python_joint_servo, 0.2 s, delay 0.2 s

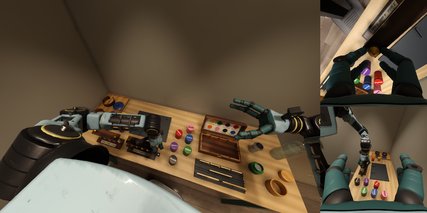R joints 33 38 -23 89 128 -89 8, 446 -113 410, -26 96 -12, 95 28 15, 112, tips 19 -66 131, 19 66 131, -19 66 131, -19 -66 131. L joints 26 53 -64 127 45 -88 -61, 307 168 130, 0 0 -100, 60 80 -1, 29, tips 19 23 132, 19 -23 131, -19 -22 131, -19 22 131. Torso joints 913. Base. Camera 121 35 748, 56 30 -78, 47 -88 0
right.servo_j([0.572, 0.666, -0.398, 1.557, 2.242, -1.558, 0.147])
right.gripper.move(0.112)
right.move_thumb(0.019, -0.066, 0.131)
right.move_index(0.019, 0.066, 0.131)
right.move_middle(-0.019, 0.066, 0.131)
right.move_ring(-0.019, -0.066, 0.131)
left.servo_j([0.453, 0.916, -1.110, 2.216, 0.792, -1.540, -1.062])
left.gripper.move(0.029)
left.move_thumb(0.019, 0.023, 0.132)
left.move_index(0.019, -0.023, 0.131)
left.move_middle(-0.019, -0.022, 0.131)
left.move_ring(-0.019, 0.022, 0.131)
torso.move(0.913)
base.move(0.000, 0.000, 0.000)

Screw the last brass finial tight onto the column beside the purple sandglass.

left.servo_j([0.248, 0.909, -0.878, 2.226, 0.748, -1.591, -0.021])
left.gripper.move(0.030)
left.move_thumb(0.019, 0.022, 0.131)
left.move_index(0.019, -0.024, 0.131)
